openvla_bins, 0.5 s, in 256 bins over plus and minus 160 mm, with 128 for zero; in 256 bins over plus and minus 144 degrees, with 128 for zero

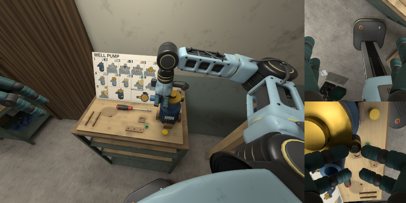R 48 4 510, 0 66 75, -25 73 -64, 13, tips 19 -15 110, 19 14 109, -19 13 109, -19 -13 108. L -305 29 221, 0 66 75, 91 -31 27, 112, tips 19 66 131, 19 -66 131, -19 -66 131, -19 66 131. Base. Head -24 49. Camera 1391, 0 -66 -75

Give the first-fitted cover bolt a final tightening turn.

129 118 118 128 128 128 29 128 128 128 128 128 128 128 129 129 128 127 129 128 128 128 128 128 128 255 128 128 128 128 128 128 128 128 128 128 128 128 128 128 128 128 128
